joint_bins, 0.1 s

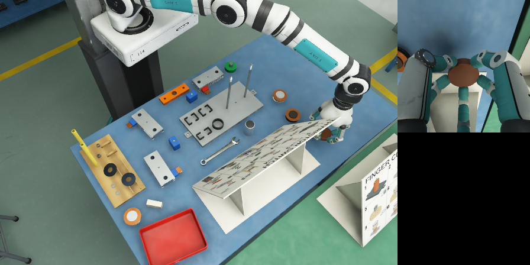R joints -24 72 42 -8 65 87, 749 274 78, 7 -10 -99, 50 -86 12, 44, tips 0 -30 146, 28 -9 146, 18 24 146, -18 24 146, -29 -10 146. Torso joints 723. Base. Camera 848 -406 1025, -36 33 -87, 67 74 0

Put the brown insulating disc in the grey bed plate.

128 121 128 128 134 127 48 128 128 128 128 128 128 128 128 128 128 128 128 128 128 128 128 128 128 128
